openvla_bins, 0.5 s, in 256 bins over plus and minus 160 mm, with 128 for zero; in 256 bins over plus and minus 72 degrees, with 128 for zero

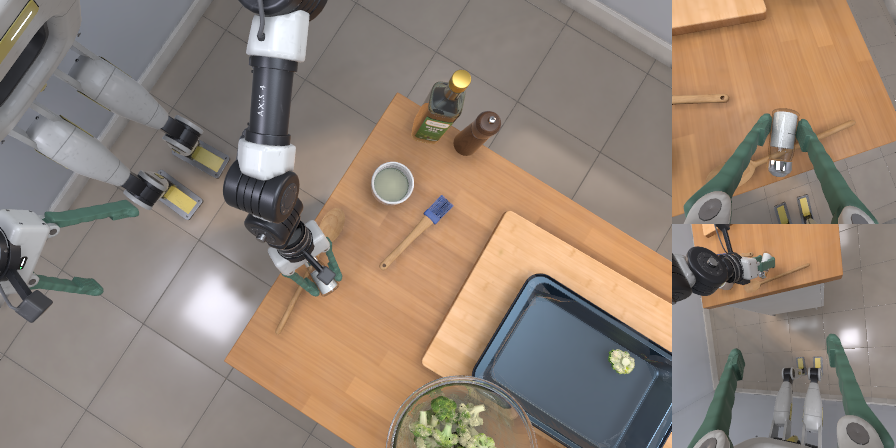R -340 37 702, 41 2 91, -48 85 20, 124. L -25 113 945, 29 51 81, -83 55 -4, 38. Camera 1019, 0 -8 -100

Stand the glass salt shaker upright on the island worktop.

128 128 128 128 128 128 255 129 128 118 123 121 119 0
